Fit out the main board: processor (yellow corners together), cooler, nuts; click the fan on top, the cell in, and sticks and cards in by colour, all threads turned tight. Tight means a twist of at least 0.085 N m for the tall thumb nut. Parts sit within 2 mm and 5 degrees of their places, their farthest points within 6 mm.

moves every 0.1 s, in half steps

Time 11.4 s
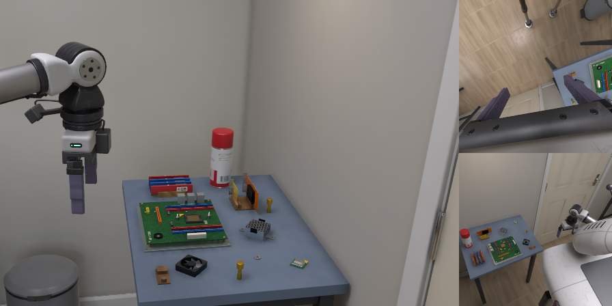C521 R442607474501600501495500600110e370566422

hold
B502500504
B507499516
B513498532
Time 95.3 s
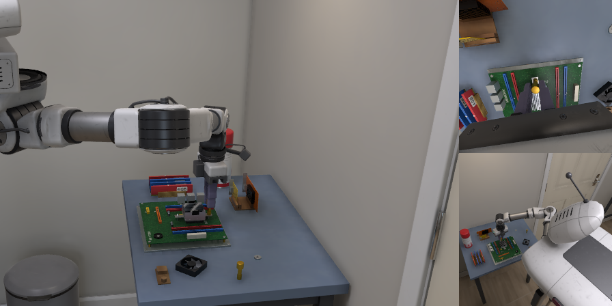C521 R495662583499600502533502406015e475581497

R500500500500616500500
R500500500500616500500
R500500500500616500500
R500500500500614500500
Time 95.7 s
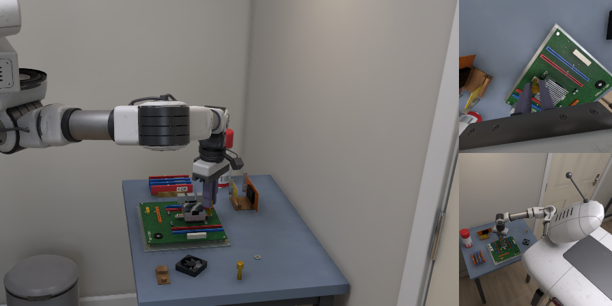C521 R495662583499600502452501412015e474580497

R500500500500614500500
R500500500500612500500
R500500500500594500500
R500500500500568500500
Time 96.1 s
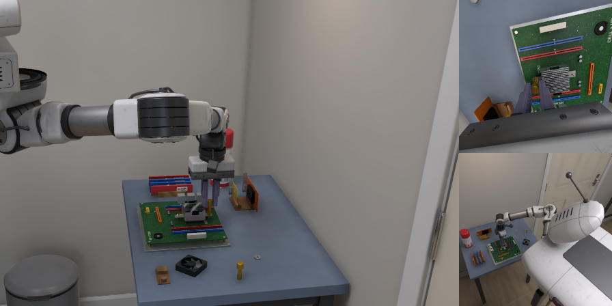C521 R495662583499600502402500480015e474576498

R500500500500538500500
R500500500500514500510
R500500500500502500506
hold
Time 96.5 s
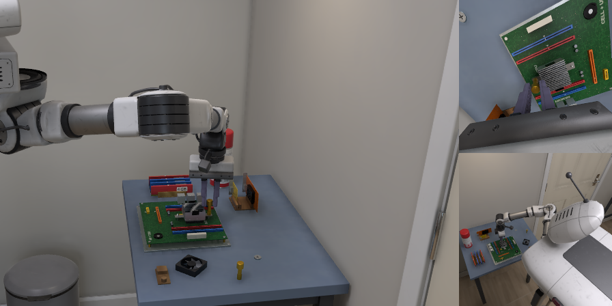C521 R495662583499600502400499496025e474576499

hold
hold
hold
hold
hold
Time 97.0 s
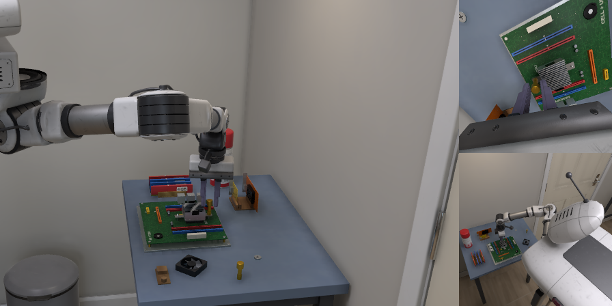C521 R495662583499600502400499496021e474576499

R500486500
R500472500
R501466498500498500500
R502472494500492500500
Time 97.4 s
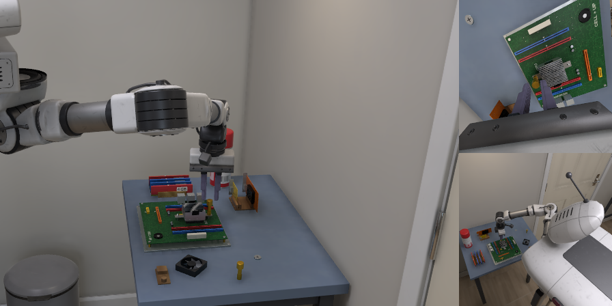C521 R495657583499600502400499495021e473573498

R506486482500472500500
R511496468500450503507
R514500453500428503500
R516500445500414503500
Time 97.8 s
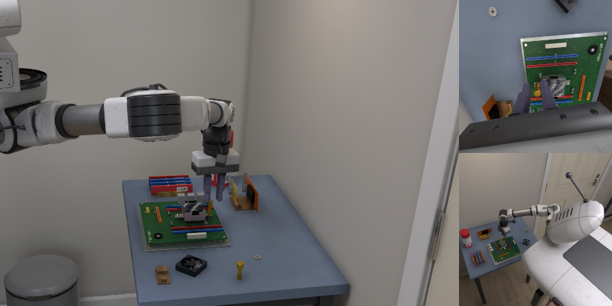C521 R497655575498600502411499455021e471574493

R518502441500408500500
R518502441500408500500e479524455
R518500441500406503500e477522456
R518500441500406503500e477516461
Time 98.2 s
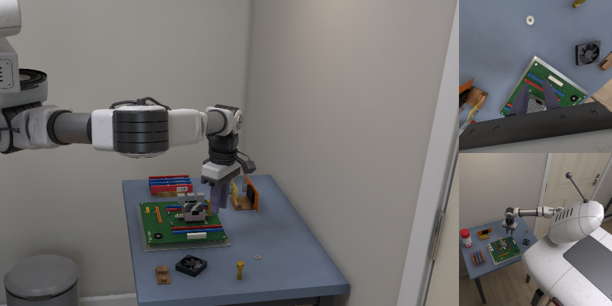C521 R501655564498600501451500413028e466578483

R518500441500406500500e476514462
R518502441500406500500
R519502440502406501500
R519500440502406501500
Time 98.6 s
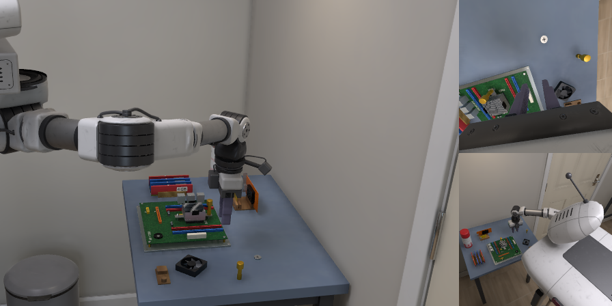C521 R505655552498600501517501401028e461581475

R518500441502406501500
R518500441500406500500
R520502443503406500500
R520502443503406500500
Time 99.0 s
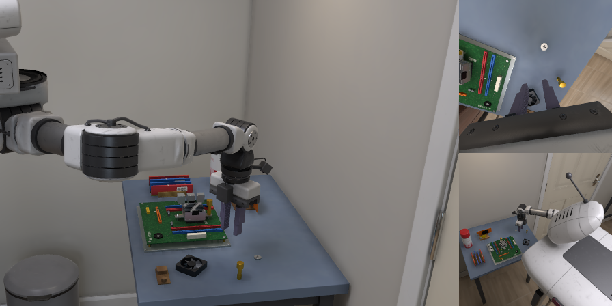C521 R509656538498600501581502441028e455584469

R518500441503408500500
R518502441501408498500
R519512444501412498500
R515522452502420501500
